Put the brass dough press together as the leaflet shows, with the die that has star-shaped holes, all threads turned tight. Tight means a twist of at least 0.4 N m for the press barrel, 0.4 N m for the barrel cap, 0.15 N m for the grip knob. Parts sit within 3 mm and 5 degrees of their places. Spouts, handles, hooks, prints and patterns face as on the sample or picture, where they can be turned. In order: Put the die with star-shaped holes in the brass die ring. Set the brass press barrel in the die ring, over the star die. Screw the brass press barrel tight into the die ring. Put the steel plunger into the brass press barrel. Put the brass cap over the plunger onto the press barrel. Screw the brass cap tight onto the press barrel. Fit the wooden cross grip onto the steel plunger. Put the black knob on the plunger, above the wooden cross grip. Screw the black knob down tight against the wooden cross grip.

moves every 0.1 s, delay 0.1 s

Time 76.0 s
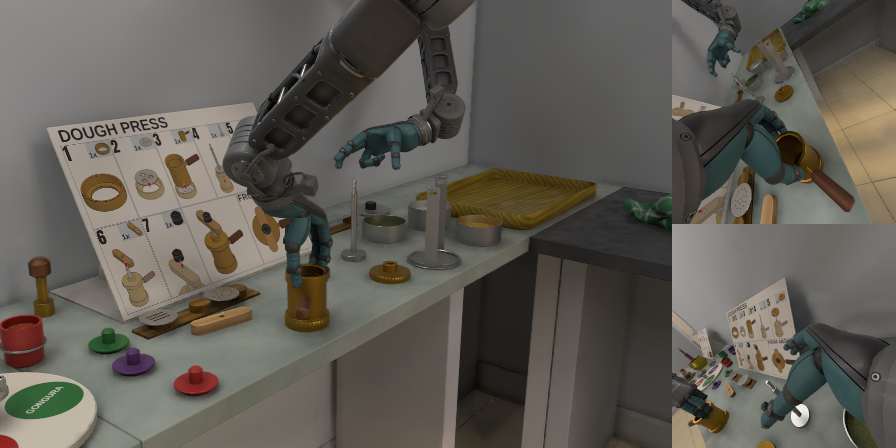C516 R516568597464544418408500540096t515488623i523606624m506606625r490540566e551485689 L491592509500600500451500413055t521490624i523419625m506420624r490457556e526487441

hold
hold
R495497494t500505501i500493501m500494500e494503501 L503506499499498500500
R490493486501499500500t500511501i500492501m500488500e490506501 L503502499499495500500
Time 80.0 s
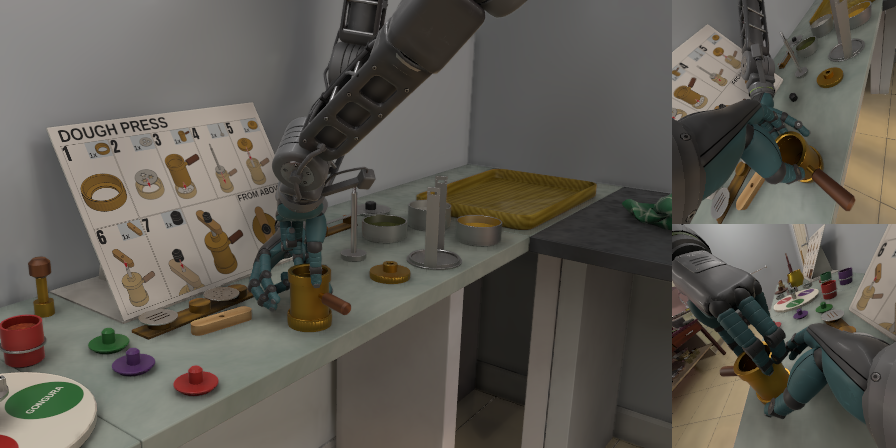C516 R487603512544557431416499446080t515499624i523594626m506594625r490540566e512526628 L492591509501600500516500401055t522490625i523419626m505420625r490457556e538484435

R508511488 Lt500454486i498525495
R505506492
hold
L500501500
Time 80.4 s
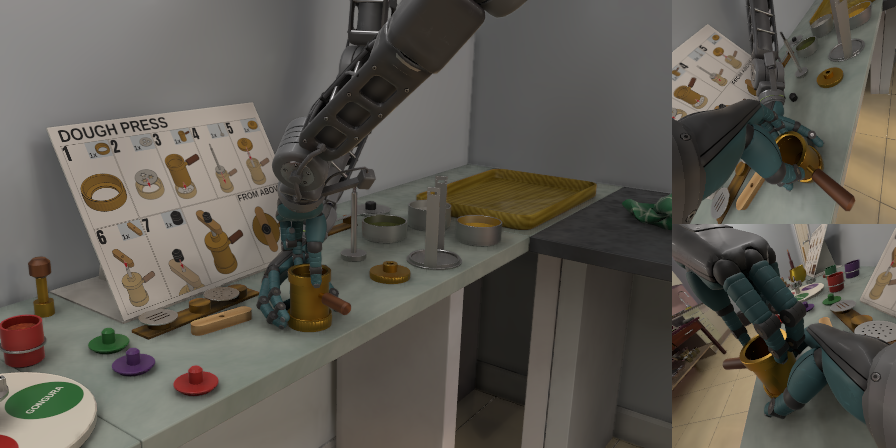C516 R490608507544557431416499446080t515499624i523594626m506594625r490540566e517527619 L492591509501600500516500401055t522490625i523419626m505420625r490457556e538484435

hold
Rt500506500i500496500m500495500
hold
Rt500506500i500496500m501495500
Rt500506500i500496500m501495500
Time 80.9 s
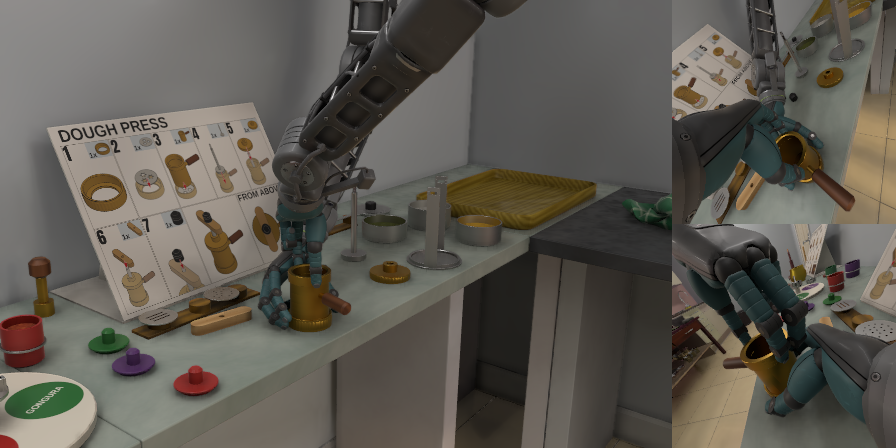C516 R490608507544557431416499446072t515503624i523591626m506590625r490540566e517527619 L492591509501600500516500401055t522490625i523419625m505420625r490457556e538484435

Rt500506500i500496500m500495500
Rt500501500i500496500m500495500
Ri500496500m499500500
Ri500496500
Ri500496500
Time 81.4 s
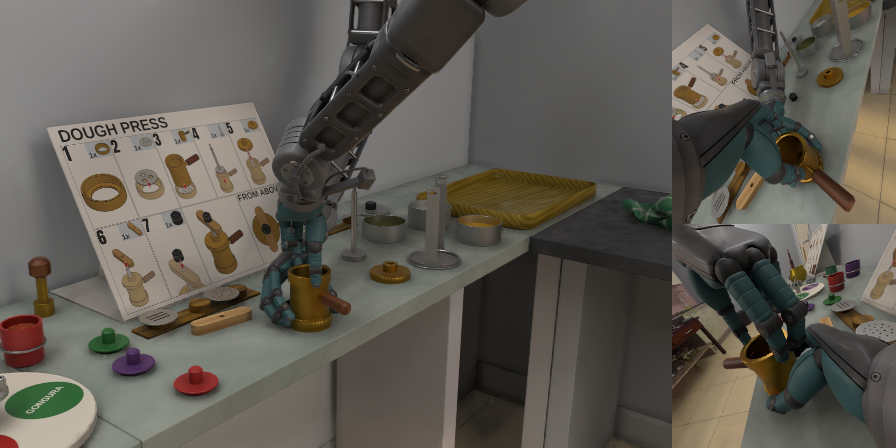C516 R490608507544557431416499446064t515506624i523583626m506587625r490540566e517527619 L492591508501600500516500401055t522490625i523419625m505420625r490457556e538484435

Ri500496500
Rt500510500m500496499
Rt501529497i499489499m500487498r500500497
Rt503544490i498480497m500480496
Rt504546488i498478496m500477495r500500497
Rt504547486i498477495m500474493r500500497
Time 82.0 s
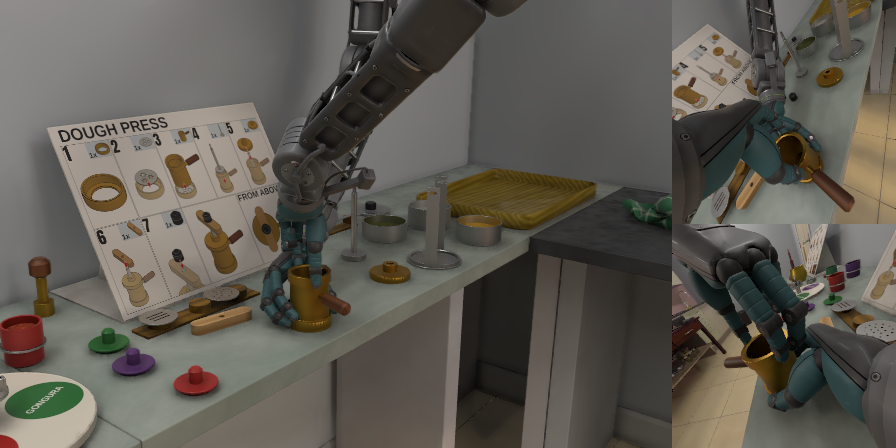C516 R491607507544557431416499446058t515510624i524581625m506586625r490540563e517527619 L492591508501600500516500401055t521490625i523419625m505420625r490457556e538484435

Rm500474494 L500503501
Rr500500497 L500505501e496500501
Rr500501497 L501505502500502500500
L501505502500505500500
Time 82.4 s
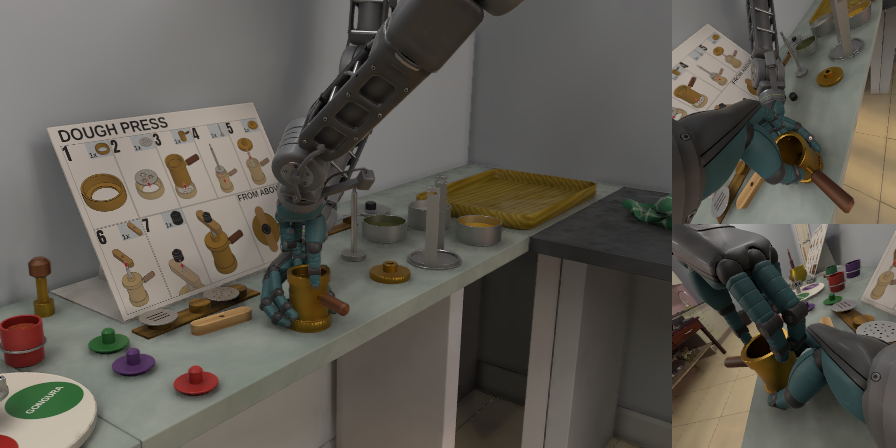C516 R490607507544557431416499446057t515511625i524580625m506586625r490540560e517527619 L491591508501600500516500401055t521490625i523419625m505420625r490457556e538484435

Rr500501497 L501505502500509500500
L501505502500512500500
L502505502500514500500t498453486m501520494
Rm500475494r500501499 L502505502500515500500
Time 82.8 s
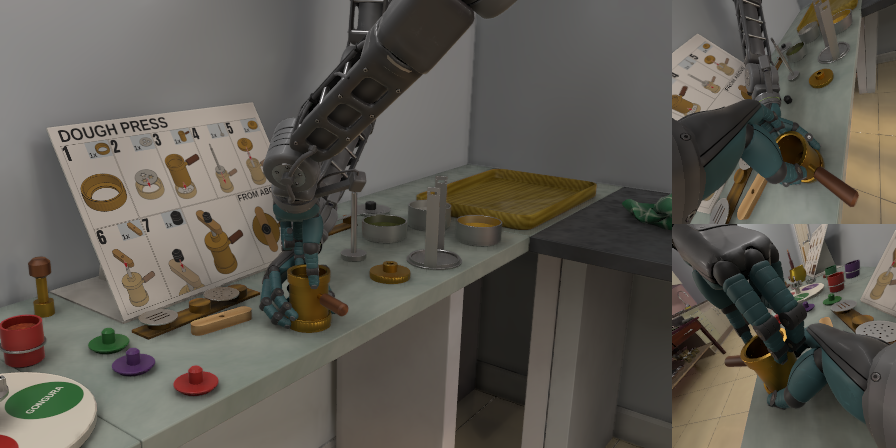C516 R490608507544557431416499446057t516510625i524580625m506585625r490542556e517527619 L491591508500600500501500400054t527490624i522419625m505422624r490457556e535485436

L502505502499515500500t493453486i499524495
L502505501499515500500
L503505500500516500500t488453486
L502505500500516499500
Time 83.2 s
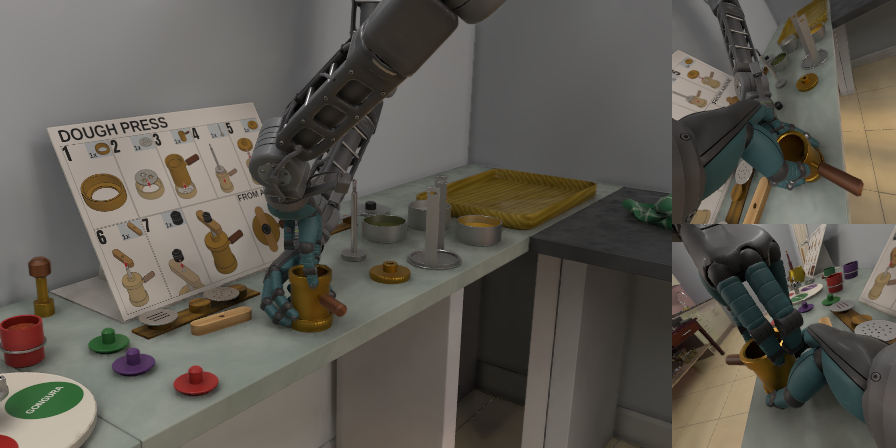C516 R490608507543558430415499447057t517509625i524579625m506584625r490543556e518527619 L491591509500600500484500401054t530489624i521419625m505423624r490457556e533485437

L501505500500512500500t487454486
L501505500500509500500
L501505500500507500500
L500505500500506500500
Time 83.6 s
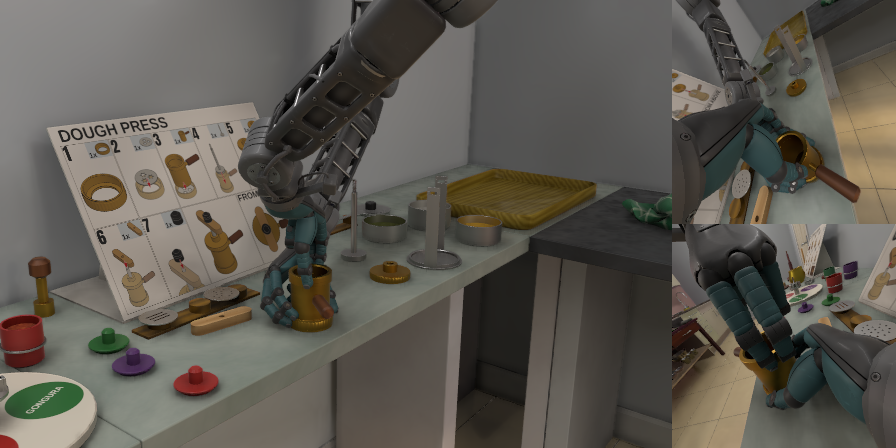C516 R490608507543557430415499447057t517509625i523579625m506583625r490543556e518527619 L492591509501600500470500405054t527489624i522419625m505422624r490457556e530486439

Rt501548485i498480497m500478495r500501500 L500505500500506501500t487453486e492501504
L500505500500507501500
L500505500500510500500
L500505500500514500500t486453485i500524495
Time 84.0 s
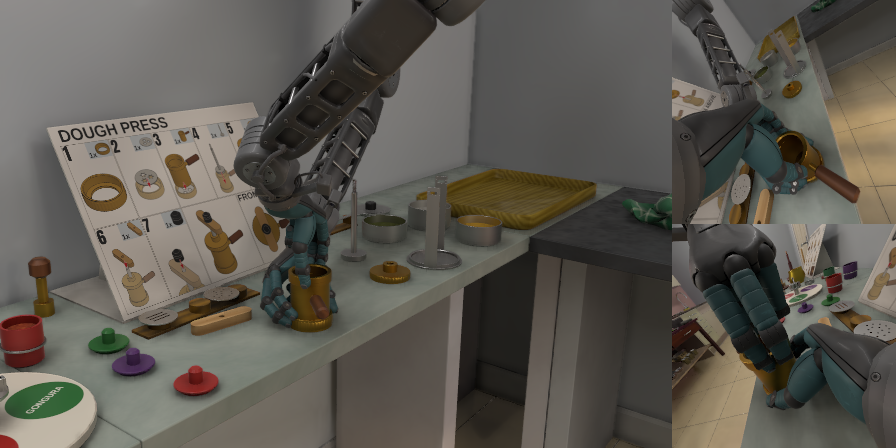C516 R490607507543557430415499447057t516510625i523579625m506584625r490543556e518527619 L492591509501600500462500407055t523490625i522419625m505421624r490457556e528486440

L500505501500515500500
L499505502500515500500t492453486
L500505501500516500500
L500505502500516501500
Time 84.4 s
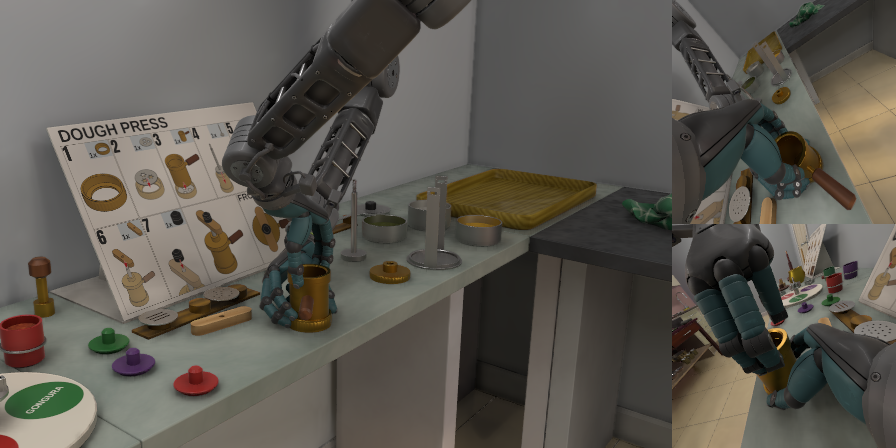C516 R490607507543557430415499447057t516509625i523579625m506584625r490543556e518527619 L492592508501600499445500416055t521490625i523419625m505420624r490457556e524487442

L500505502500513501500
L499505501501509500500
L499505501501507500500
L499505501500506500500
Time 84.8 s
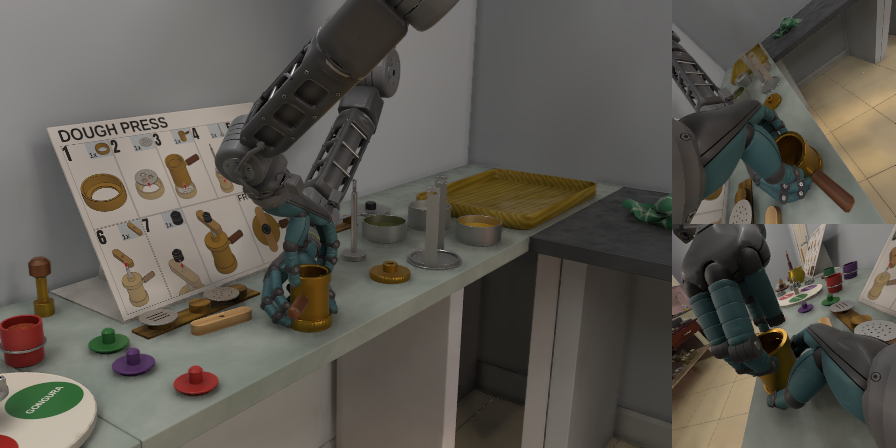C516 R490607507543557430415499447057t516510625i523580625m506584625r490543556e518527619 L492592508501600500436500423055t520490625i523419625m505420624r490457556e522487444

L499505502500507501500
L499505502500507501500
L499505502501510500500
L499505502501513500500
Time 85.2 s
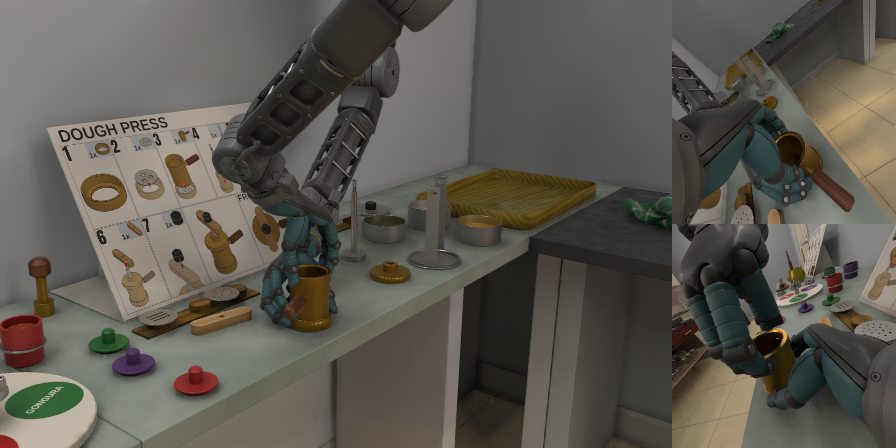C516 R490607507543557430415499447057t516510625i523579625m506584625r490543556e518527619 L492592508500600499431500428055t520490625i523419625m505420624r490457556e521488444

L499505502500516500500
L499505502500516500500e486501510
Rt500547485i499479496 L499505502501513500500
L499504501501509500500
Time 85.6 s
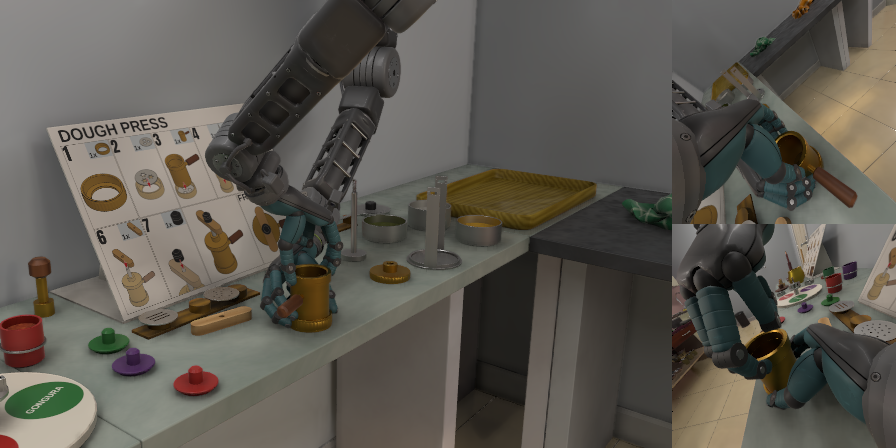C516 R490607507542557430415499447057t516510625i523579625m506584625r490543556e519527619 L492592509501600499418500442055t523489624i522419625m505421624r490457556e516488447

L500504501500508501500
L500505501500508501500
L499505501501508500500
L499504501501508500500
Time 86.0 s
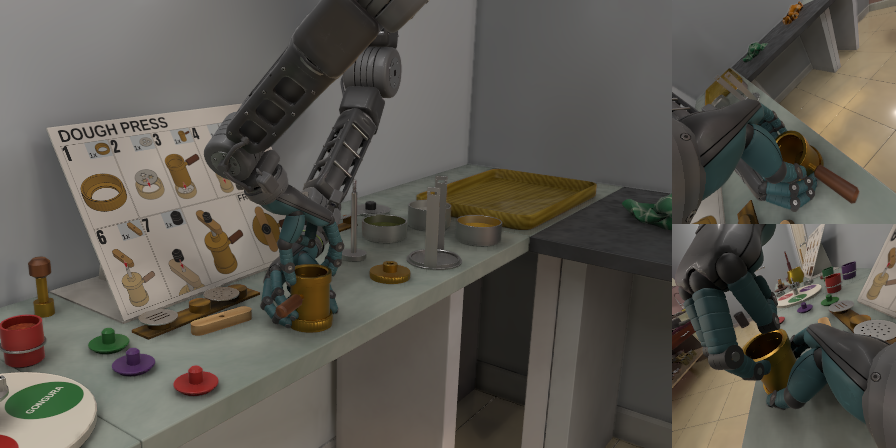C516 R490608507542557430415499448057t516509625i524579625m506584625r490543556e519527619 L492592509500600499415500447054t525489624i522418625m505421624r490457556e515488448

L500504501500508500500
L500505500500508500500t486454486m502520494
L500504500500508500500
L500504500500508501500
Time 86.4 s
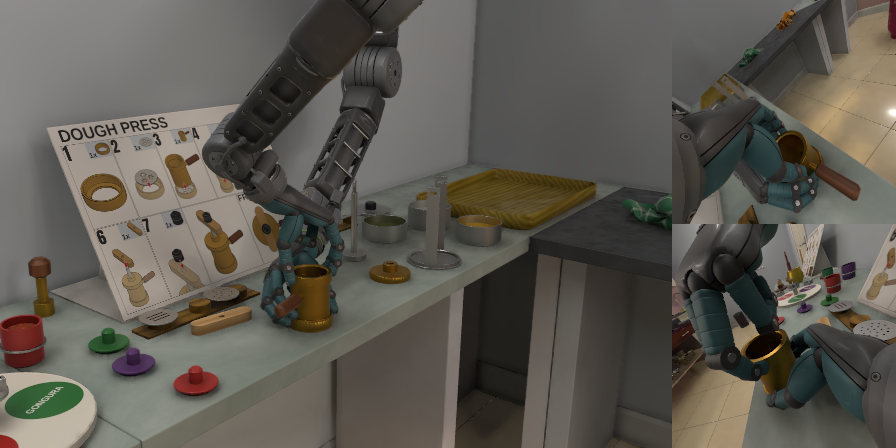C516 R490608507542557430415499448057t517509625i524579625m506584625r490543556e519527619 L492592509501600500412500452054t525489624i522418625m505421624r490457556e514488449

L500504500500509501500t484454485
L500504500501509500500
L499504501501509500500
L499504501500509500500
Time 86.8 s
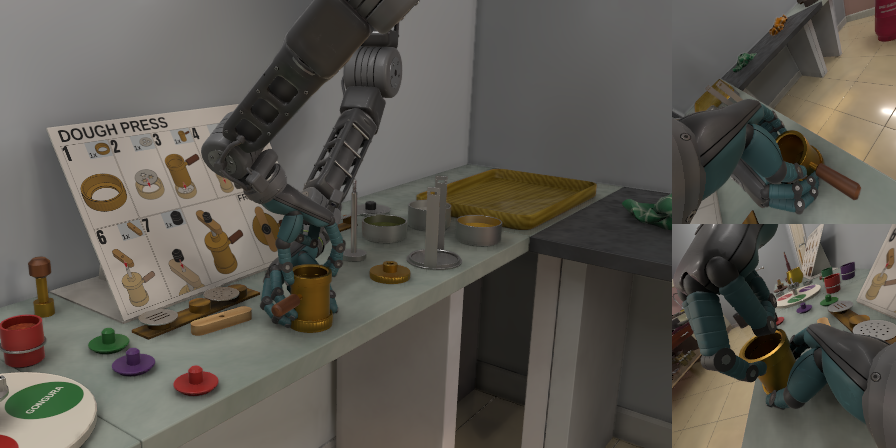C516 R490608507542557430414499448057t517509625i523579625m506584625r490543556e519527619 L492592509500600500409500458054t525489624i522418625m505421624r490457556e513488450

Rt497548485 L500504501500509500500t483454485
L500504500500509501500
L500504500500509501500
L500504500500509500500
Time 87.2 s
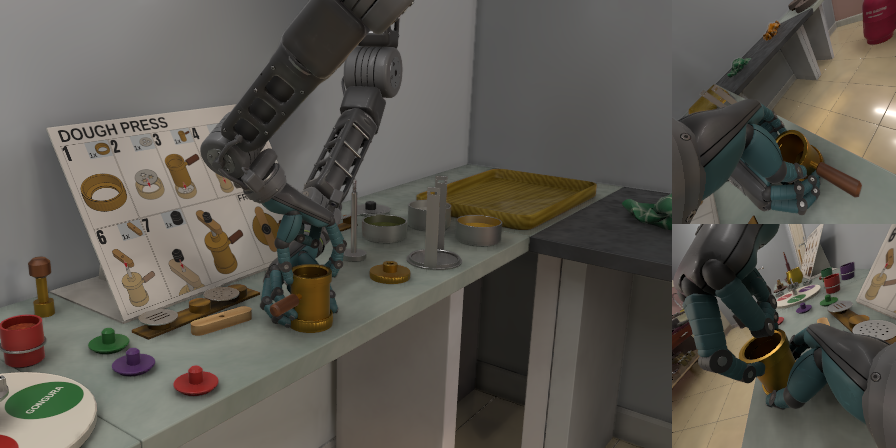C516 R490607507542557429414499449057t517509625i523579625m506584625r490543556e519527619 L492592509500600499407500464054t525489624i522418625m505421624r490457556e512488451

L499504500500508500500
R500500500500500500500 L500500500500499500500
hold
hold
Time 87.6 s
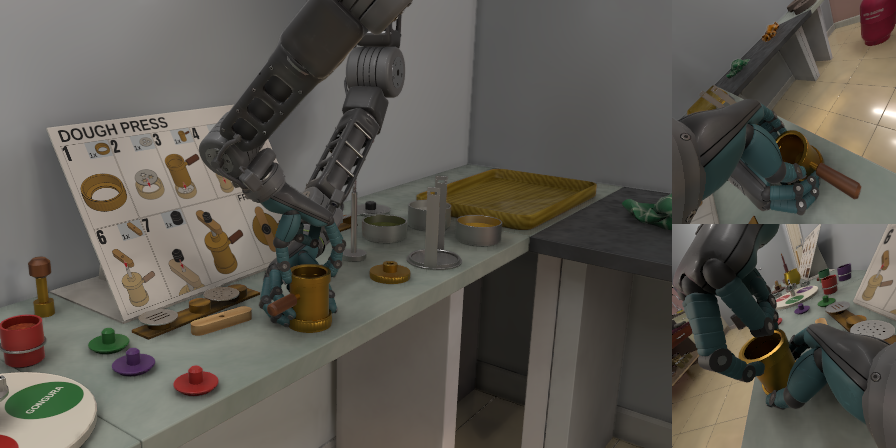C516 R490607507539557428413499451057t517509625i523580625m506584625r490543556e522527619 L492592508501600499408501461055t522489624i522418625m505421624r490457556e512488451

R500500499 Lt485454485i500525496
Rt496548485
Rt496528495i500488499m500487498
Rt500503500i500499500m500499500
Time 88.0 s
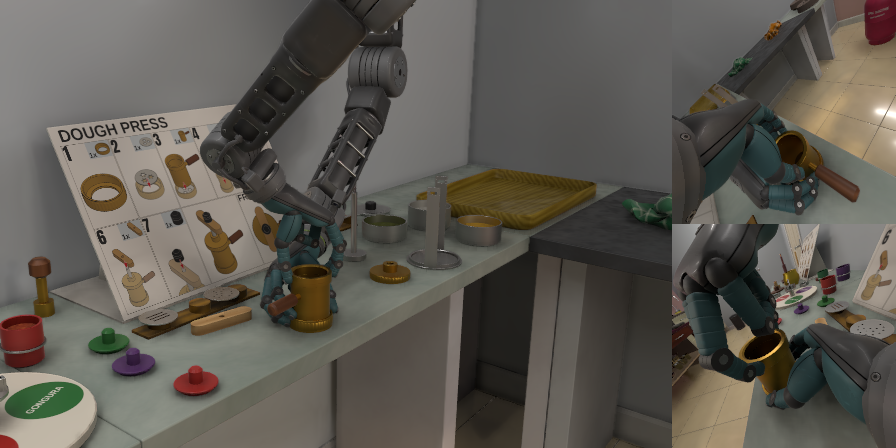C516 R490607507539558428413499451058t517509625i523580625m505584625r490543556e522527619 L492592508501600499408501462055t522489624i523418625m505421624r490457556e512488451

Rt500498500i500502500m500502500
Rt500497499i500504500m501504500
Rt499489499i500510500m500509500r500499502 Lt504456488i498522496m500524494
Rt498487499i501517500m500513500r500498506 Lt511456488
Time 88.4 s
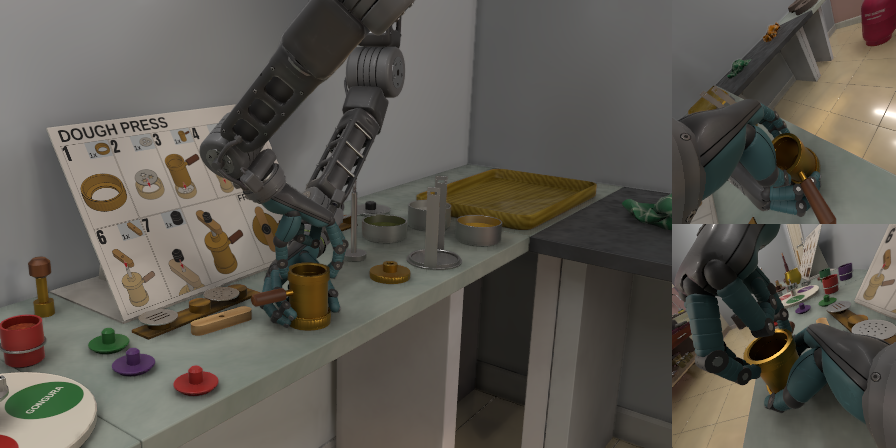C516 R490607507541557429414499449068t518504624i523583625m506589625r490543556e520527619 L492592509502600499407501464053t501488623i526421625m508418624r490457556e512488451

Rt498494499i501517499m500506500r500497507 L500500500t515456488
Rt498501500i501513499m501499500r500498506 Lt516455488i496520496
Rt499504501i501507499r500499504 L500500500500498501500t516454487
Rt499503501 L500500499500492501500t515454486i495521495m497523493
